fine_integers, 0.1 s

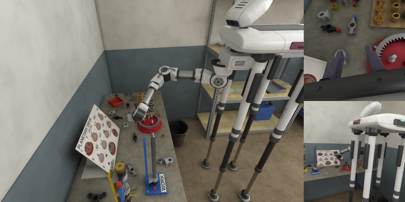R 823 53 100, 36 -68 -64, -88 -47 0, 46. Base. Camera 590 980 845, 8 -84 -54, -100 -7 -3
82292,5282,10031,21486,-12901,9992,4627,0,0,0

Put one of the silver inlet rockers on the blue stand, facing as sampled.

85166,605,8602,19804,-14273,9612,4627,-1,-2,-1
